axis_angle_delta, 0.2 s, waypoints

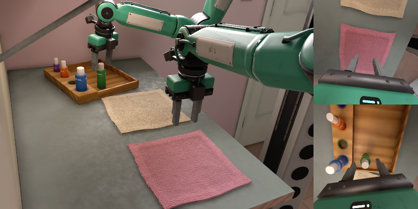R 588 -238 105, 10 -8 -99, -65 -76 0, 62. L 358 183 125, 0 -1 -100, -96 -28 0, 45. Base. Camera 545 823 523, -15 -86 -48, -99 13 7

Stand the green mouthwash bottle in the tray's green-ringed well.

right position: 0.1 0.0 -2.8; rotation: 0.83 -0.52 0.18 0.3
left position: 0.0 0.1 0.0; rotation: 0.16 -0.21 0.96 0.2
base: 0.0 0.1 0.0
